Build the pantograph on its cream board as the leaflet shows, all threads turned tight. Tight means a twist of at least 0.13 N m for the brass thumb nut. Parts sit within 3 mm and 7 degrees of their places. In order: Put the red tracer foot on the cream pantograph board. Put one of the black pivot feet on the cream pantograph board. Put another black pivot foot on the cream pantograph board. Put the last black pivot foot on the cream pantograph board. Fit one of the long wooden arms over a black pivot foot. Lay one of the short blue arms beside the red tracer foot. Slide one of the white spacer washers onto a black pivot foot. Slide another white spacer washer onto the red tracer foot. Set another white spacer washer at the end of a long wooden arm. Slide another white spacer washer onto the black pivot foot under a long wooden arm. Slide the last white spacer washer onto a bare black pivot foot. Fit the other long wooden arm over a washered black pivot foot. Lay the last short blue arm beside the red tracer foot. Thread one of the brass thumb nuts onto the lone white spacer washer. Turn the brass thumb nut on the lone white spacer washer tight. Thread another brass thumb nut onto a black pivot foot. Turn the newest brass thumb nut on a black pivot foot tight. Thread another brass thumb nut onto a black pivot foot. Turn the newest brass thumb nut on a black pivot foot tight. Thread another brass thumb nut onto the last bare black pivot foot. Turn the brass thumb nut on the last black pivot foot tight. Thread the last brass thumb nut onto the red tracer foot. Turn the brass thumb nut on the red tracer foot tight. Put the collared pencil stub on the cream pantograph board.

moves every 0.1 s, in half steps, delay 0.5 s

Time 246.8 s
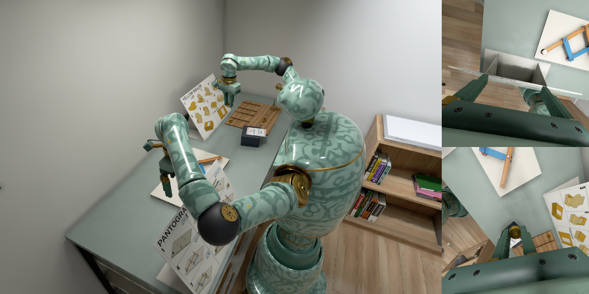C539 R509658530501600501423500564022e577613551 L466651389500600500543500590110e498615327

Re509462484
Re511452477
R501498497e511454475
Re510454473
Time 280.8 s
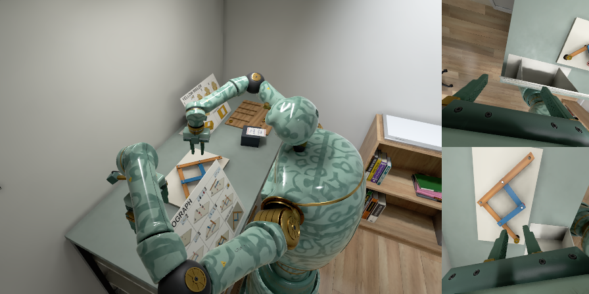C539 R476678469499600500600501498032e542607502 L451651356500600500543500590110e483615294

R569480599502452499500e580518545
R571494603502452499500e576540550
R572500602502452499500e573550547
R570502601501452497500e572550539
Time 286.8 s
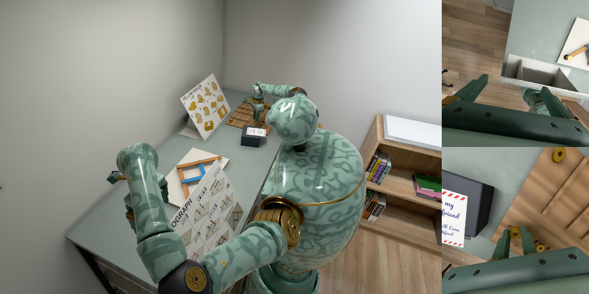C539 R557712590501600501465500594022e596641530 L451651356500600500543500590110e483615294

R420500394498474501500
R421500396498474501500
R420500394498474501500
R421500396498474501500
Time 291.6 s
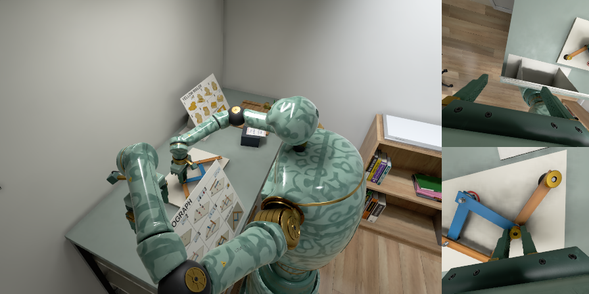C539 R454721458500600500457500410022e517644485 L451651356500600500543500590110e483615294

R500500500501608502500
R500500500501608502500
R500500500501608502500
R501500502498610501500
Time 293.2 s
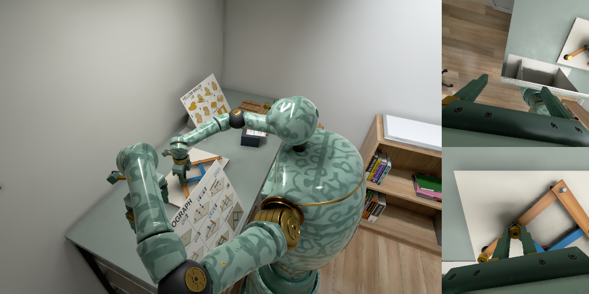C539 R454721458500600500540500592022e518649487 L451651356500600500543500590110e483615294

R502498499500608500500
R502500499500608500500
R500500500500608500500
R500498500500608500500e502520499
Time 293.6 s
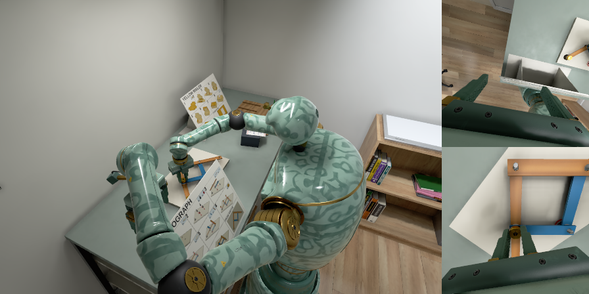C539 R454721458500600500593500537022e519651487 L451651356500600500543500590110e483615294

R500498500500608500500
R500500500500602500500
R500500500501578502500
R500500500501548502510
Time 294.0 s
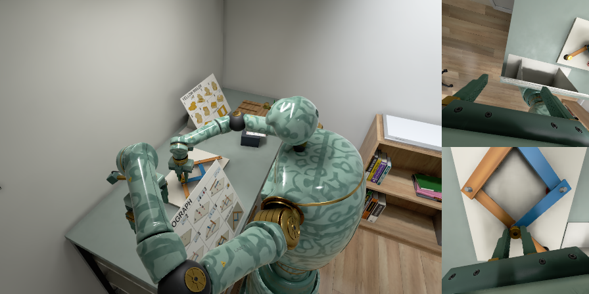C539 R454722458500600500592500460022e519654488 L451651356500600500543500590110e483615294

R500500500500524500508
hold
R502498499
R502498499501492502500
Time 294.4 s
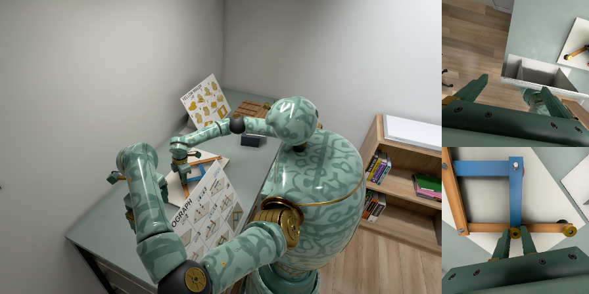C539 R454722458500600500540500409022e520657487 L451651356500600500543500590110e483615294

R502498499501456502500
R500498500500416500500
R500498500499396498500
R500498500500392500500
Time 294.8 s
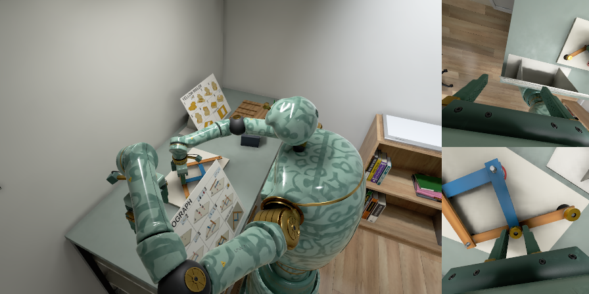C539 R454722458500600501525501403030e520658487 L451651356500600500543500590110e483615294

R502500499500392500500
R502498499500390500500
R500498500500392500500
R500498500500392500500
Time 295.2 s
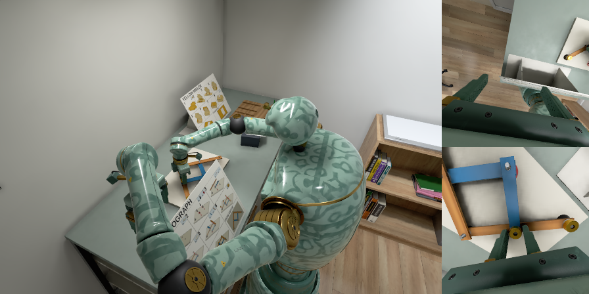C539 R454721458500600501562501421030e519656487 L451651356500600500543500590110e483615294

R500498500500392500500
R502498499500392500500
R502500499500390500500
R500500500500392500500
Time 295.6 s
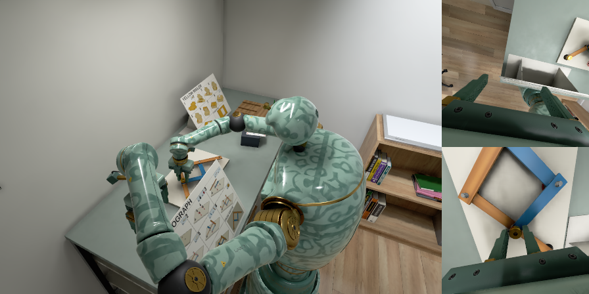C539 R454722458500600500599500488030e519653487 L451651356500600500543500590110e483615294

R500498500500392500500
R502498499500392500500
R502498499500392500500
R501500502500392500500
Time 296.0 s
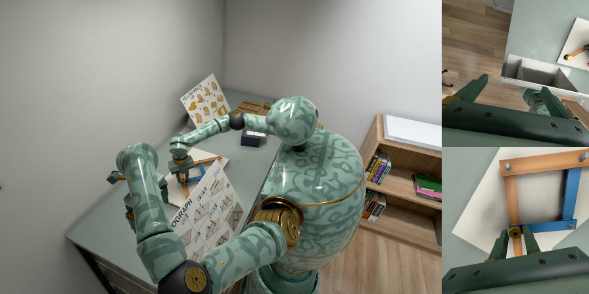C539 R454721458500600500579500562030e519650487 L451651356500600500543500590110e483615294

R500500500500394500500
R502498499500392500500
R502498499500392500500
R500498500500390500500
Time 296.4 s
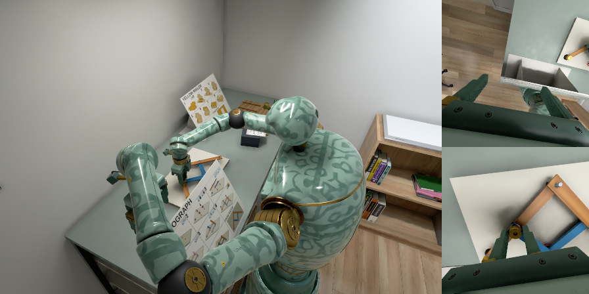C539 R454721458500600500512500599030e518648487 L451651356500600500543500590110e483615294

R500500500500392500500
R500498500500392500500
R502498499500392500500
R502498499500392500500
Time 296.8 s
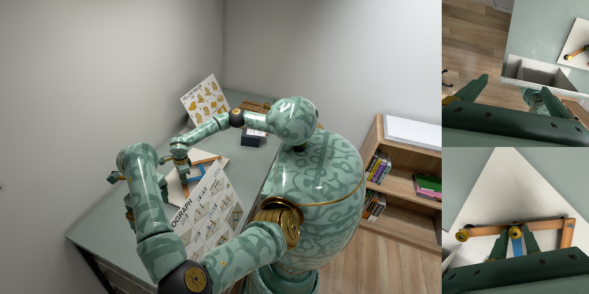C539 R454721458500600500439499579030e518646486 L451651356500600500543500590110e483615294

R502500499500392500500
R500500500500392500500
R500498500500392500500
R502498499500398500500
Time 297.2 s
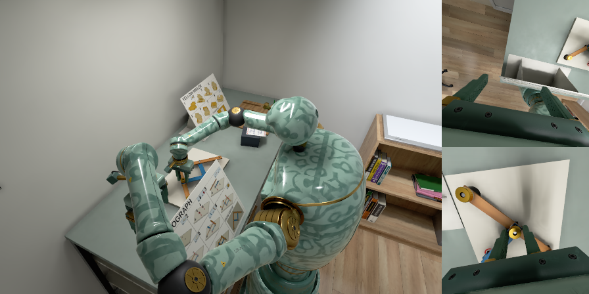C539 R454722458500600501401500513030e518645486 L451651356500600500543500590110e483615294

R502500499500436500500
R501500502500476500500
hold
R502498499500500500486
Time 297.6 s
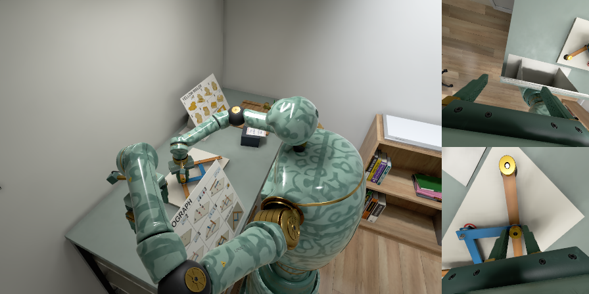C539 R454722458499600500421500439030e518644485 L451651356500600500543500590110e483615294

hold
hold
hold
hold
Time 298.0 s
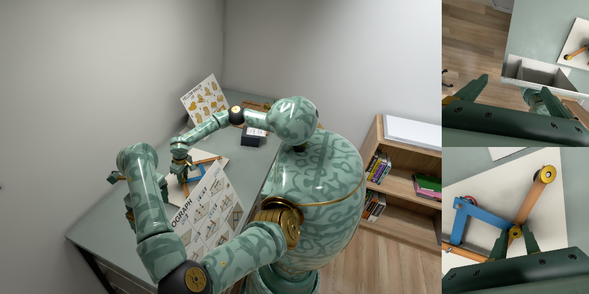C539 R454722458499600500450500413030e518643485 L451651356500600500543500590110e483615294

R500498500500500500492
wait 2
R500498500500546500500
R500498500500592500500
R500498500500612500500
R500498500500612500500
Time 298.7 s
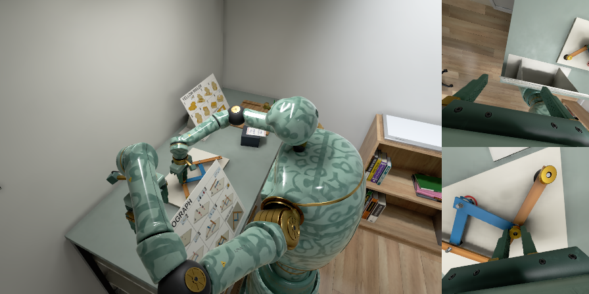C539 R454722458500600500450500413022e517643485 L451651356500600500543500590110e483615294

R500498500500616500500
R502498499501614502500
R502498499501614502500
R500498500500614500500e504514505
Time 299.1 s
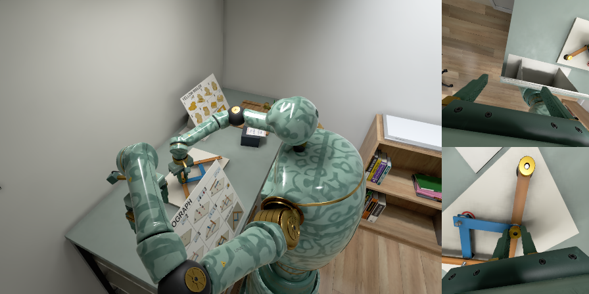C539 R454722458500600500414500449022e517644485 L451651356500600500543500590110e483615294

R500498500500616500500
R500498500500616500500
R500498500501614502500
R500498500501614502500
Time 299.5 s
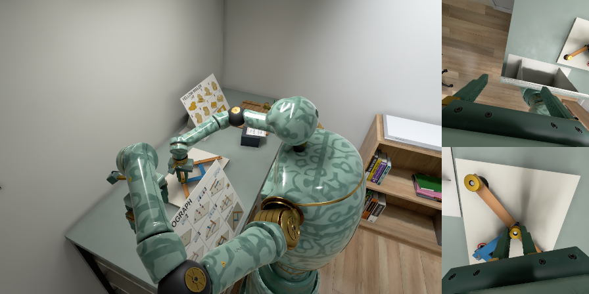C539 R454722458500600500404499529022e518645486 L451651356500600500543500590110e483615294

R500498500501614502500
R500498500500614500500
R500498500500614500500
R500498500501614502500
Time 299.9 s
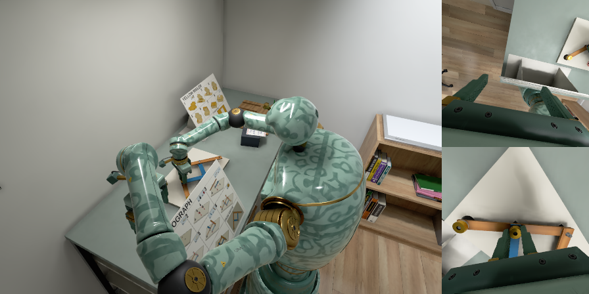C539 R454722458500600500458500591022e518648486 L451651356500600500543500590110e483615294

R500498500501614502500
R501498502501614502500
R501498502500614500500
R500498500500614500500
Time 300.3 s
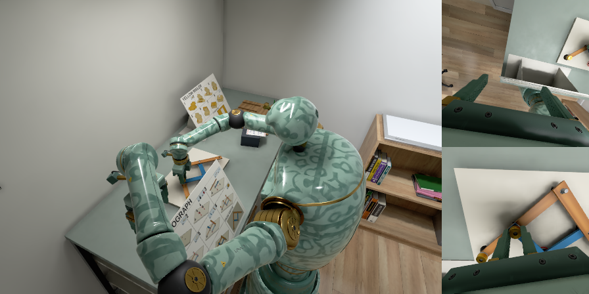C539 R454722458500600500538500593022e518649487 L451651356500600500543500590110e483615294

R500498500500614500500
R500498500501616502500
R500498500501616502500
R500498500500614500500
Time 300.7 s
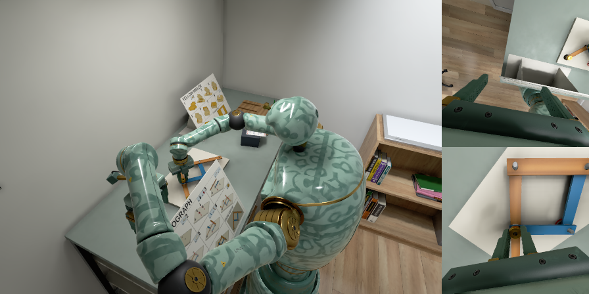C539 R454722458500600500594500535022e519651487 L451651356500600500543500590110e483615294

R500498500500614500500
R500498500501608502500
R500498500501580502500
R501498502500550500510
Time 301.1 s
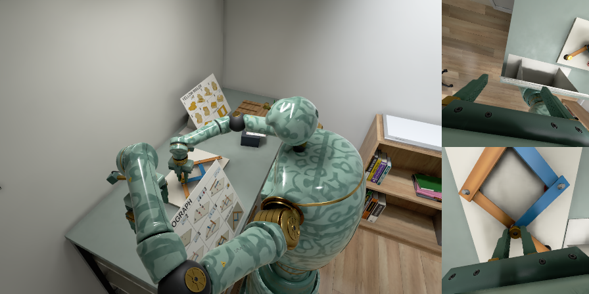C539 R454722458500600500589500455022e519654487 L451651356500600500543500590110e483615294

R501498502500524500508
R502500499500500500500
R501500497500456500500
R501498497500416500500
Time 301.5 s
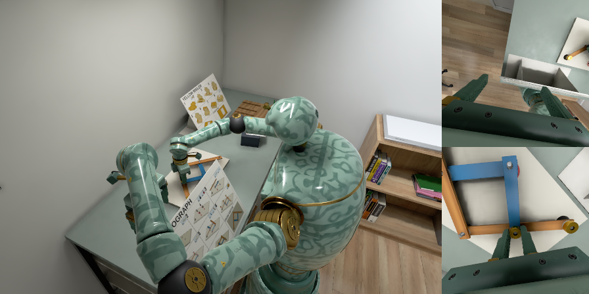C539 R454722457500600500536500407022e519657488 L451651356500600500543500590110e483615294

R502498499500396500500
R502500499500392500500
R500500500500392500500
R500500500500392500500
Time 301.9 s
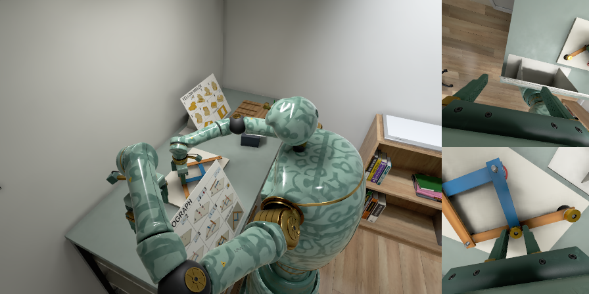C539 R454722458500600500537500407030e519656487 L451651356500600500543500590110e483615294

R502498499500390500500
R502498499500392500500
R502498499500392500500
R500498500500392500500
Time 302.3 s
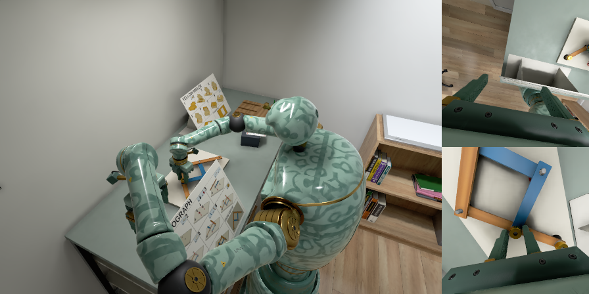C539 R454722458500600500591500459030e519654487 L451651356500600500543500590110e483615294

R501498502500392500500
R501498502500392500500
R502500499500390500500
R502498499500392500500
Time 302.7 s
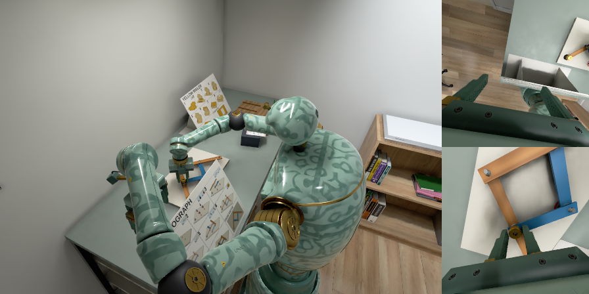C539 R454722457500600500594500535030e518651487 L451651356500600500543500590110e483615294

R500498500500392500500
R500498500500392500500
R500500500500392500500
R502498499500392500500
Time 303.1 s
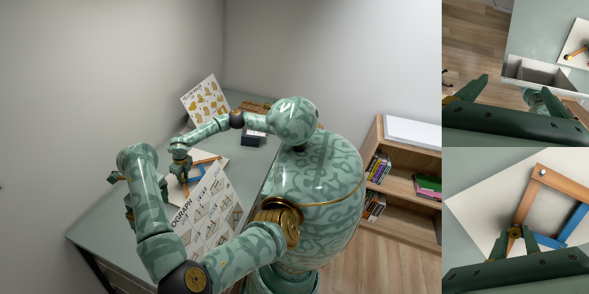C539 R454722458500600501541499591030e518649487 L451651356500600500543500590110e483615294

R502498499500390500500
R500498500500392500500
R500500500500392500500
R502500499500392500500
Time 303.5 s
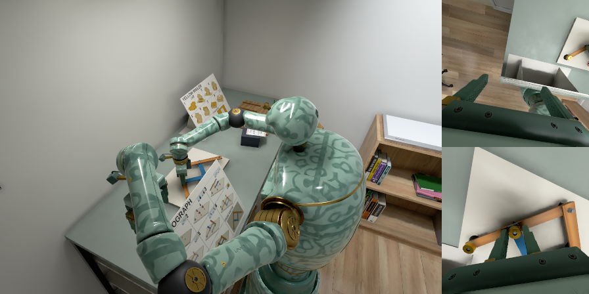C539 R454722458500600501465499594030e518647486 L451651356500600500543500590110e483615294

R502498499500392500500
R500498500500392500500
R500498500499392498500
R502500499499392498500
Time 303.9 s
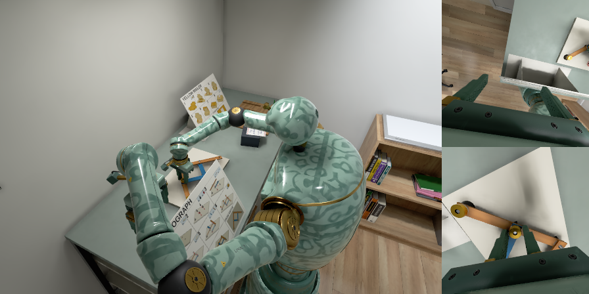C539 R454722458499600501409499541030e518645486 L451651356500600500543500590110e483615294

R502498499500392500500
R502500499500398500500
R501498502500436500500
R500498500500474500500
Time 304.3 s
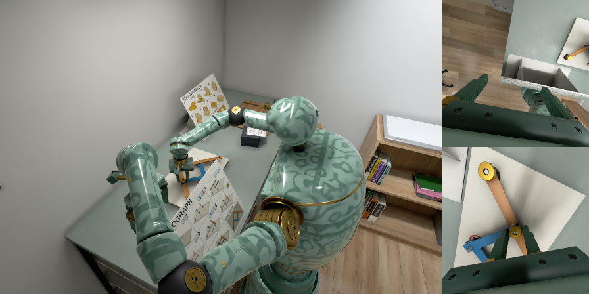C539 R454722458500600500406500465030e517644485 L451651356500600500543500590110e483615294

R500498500
R502500499500500500486
hold
hold
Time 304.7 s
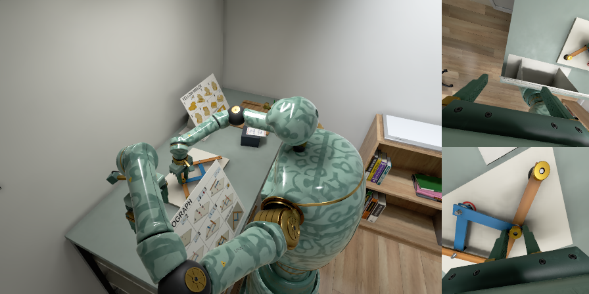C539 R454722458500600500448500414030e517643485 L451651356500600500543500590110e483615294

hold
hold
R500498500500500500492
hold
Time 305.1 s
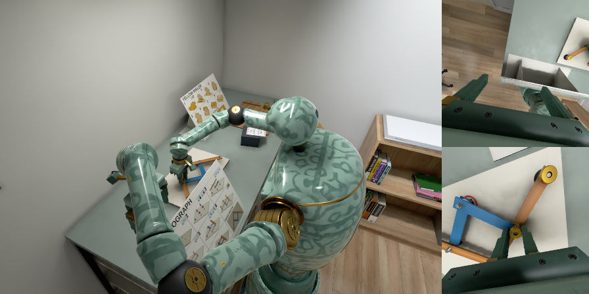C539 R454722458500600500450500413023e517643485 L451651356500600500543500590110e483615294

hold
R500498500501546502500
R500498500501592502500
R500500500500614500500
R500500500500616500500
R500500500501614502500
R501500502501612502500e504512507
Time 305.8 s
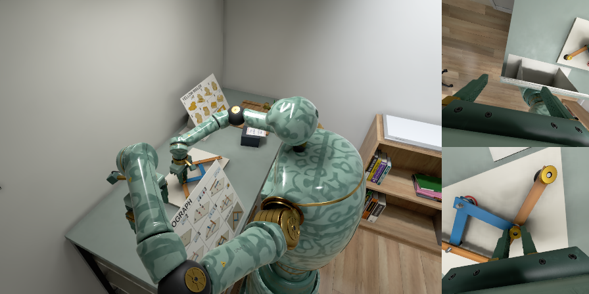C539 R454722458500600500448500415022e517643485 L451651356500600500543500590110e483615294

R501498502500614500500
R501498502500614500500
R500500500501616502500
R500498500501614502500
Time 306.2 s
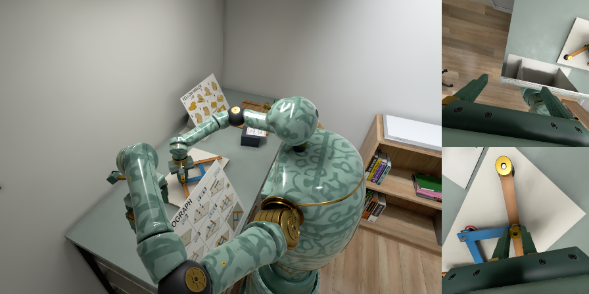C539 R454722458500600500402500479022e517644485 L451651356500600500543500590110e483615294

R500498500500616500500
R500498500500614500500
R500500500500614500500
R500500500501614502500
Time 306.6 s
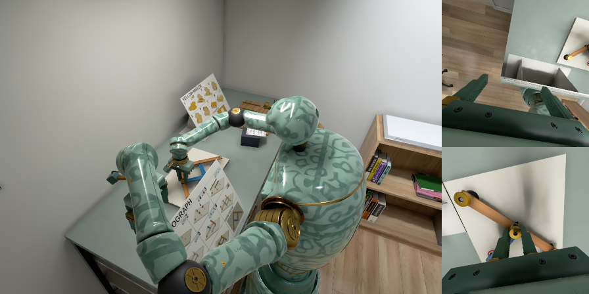C539 R454722458500600500418500557022e518647486 L451651356500600500543500590110e483615294

R501500502500614500500
R502498499500614500500
R502498499500614500500
R502498499502614499500
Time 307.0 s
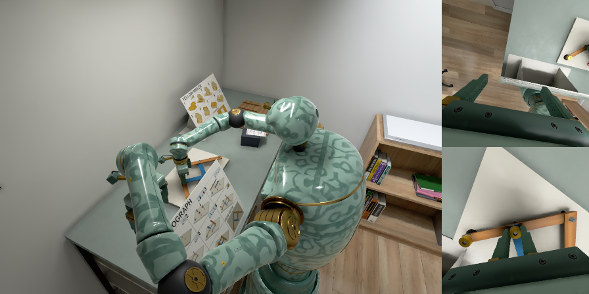C539 R454722458500600500487500599022e518648486 L451651356500600500543500590110e483615294

R500500500500614500500
R500500500500614500500
R500498500500614500500
R500498500500614500500e505520503
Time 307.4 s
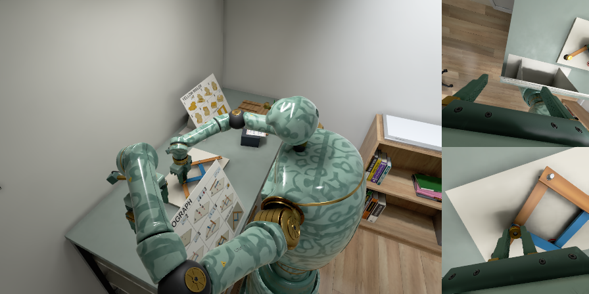C539 R454722458499600500565500576022e519650487 L451651356500600500543500590110e483615294

R500500500501614502500
R500500500501614502500
R500498500498614501500
R500498500498608501500
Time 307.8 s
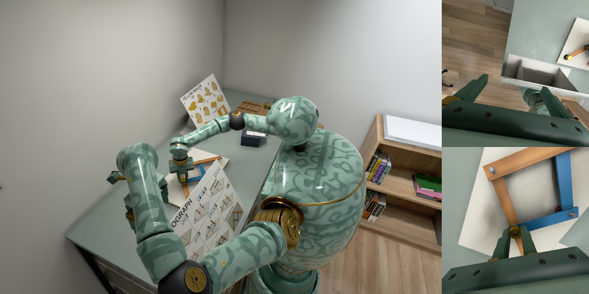C539 R454722458500600501600500504022e519652487 L451651356500600500543500590110e483615294

R500498500501582502500
R500498500501550502510
R500498500500524500508
hold
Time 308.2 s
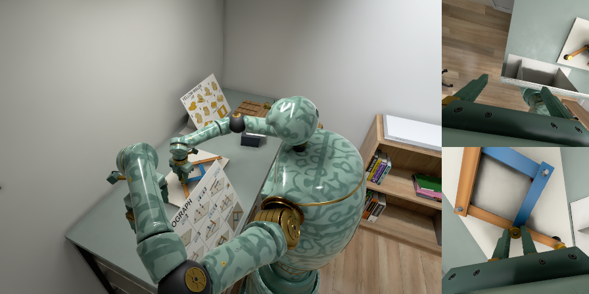C539 R454722458500600501571501430022e519656487 L451651356500600500543500590110e483615294

hold
R502500499500492500500
R502500499500456500500
R502500499500416500500
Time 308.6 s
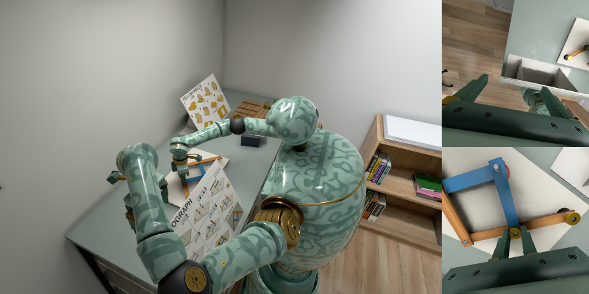C539 R454722458500600500527500404032e520658487 L451651356500600500543500590110e483615294

R500498500500394500500
R500498500500392500500
R502498499500392500500
R502498499500392500500
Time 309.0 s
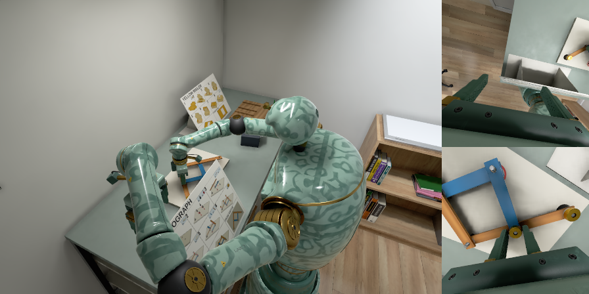C539 R454722458500600500530500405030e520657487 L451651356500600500543500590110e483615294

R500500500500392500500
R500500500500392500500
R500498500500392500500
R503498501500392500500
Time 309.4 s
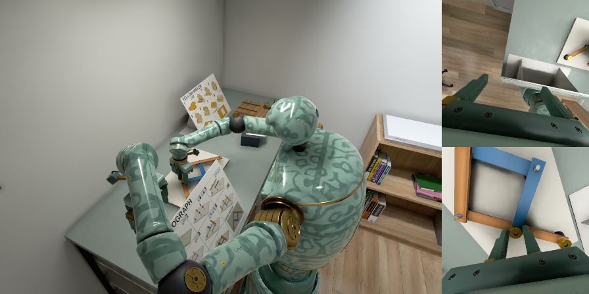C539 R454722458500600500587500450030e519654487 L451651356500600500543500590110e483615294

R502498499500392500500
R502498499500392500500
R500498500500392500500
R500500500500390500500
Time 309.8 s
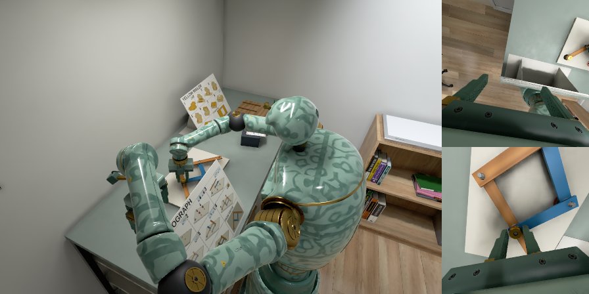C539 R454722458500600501596500526030e519651487 L451651356500600500543500590110e483615294

R500498500500392500500
R502498499500392500500
R502498499500392500500
R500500500500392500500
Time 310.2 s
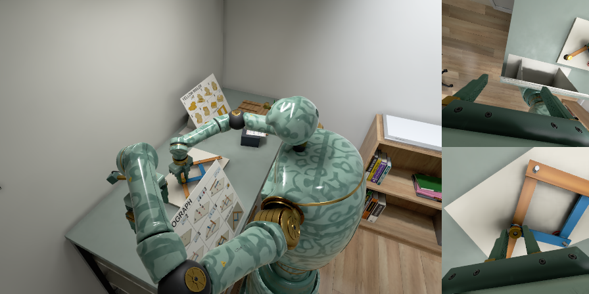C539 R454722458500600501550499587030e518649487 L451651356500600500543500590110e483615294

R500498500500392500500
R500498500500400500500
R502498499500434500500
R502500499500474500500
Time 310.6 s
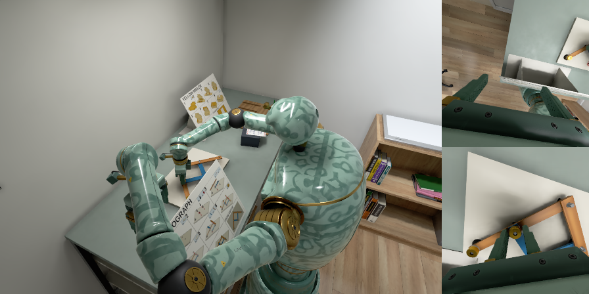C539 R454722458500600501474499597030e518647486 L451651356500600500543500590110e483615294

hold
R501500502500500500486
hold
hold
